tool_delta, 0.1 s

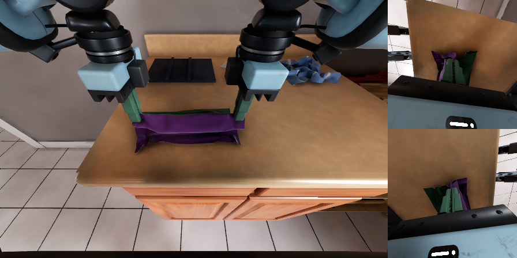R 102 196 219, 0 100 -1, -2 -1 -100, 2. L -131 197 217, -3 100 -2, 4 2 100, 3. Base. Head 0 49. Camera 1158, 0 75 66, 100 0 0

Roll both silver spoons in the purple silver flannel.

R500500502500500500498 L500500501500500500498 B500500500 E501500
